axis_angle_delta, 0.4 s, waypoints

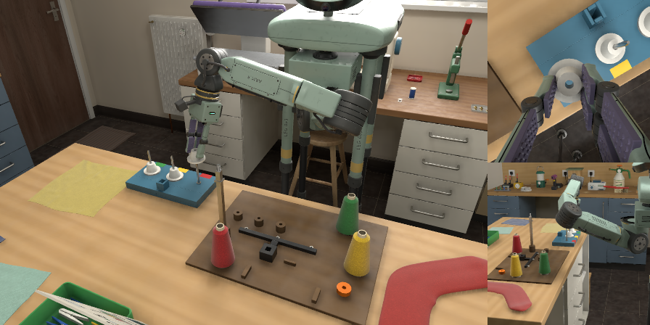R 598 -236 1038, 25 -15 -96, -54 -84 0, 27. Base. Camera 1388 294 1576, -76 -37 -53, -42 91 -3

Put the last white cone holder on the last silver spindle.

position: 0.2 0.1 -2.3; rotation: -0.92 -0.31 0.24 0.2; gripper: 0.0
base: 0.0 0.0 0.0
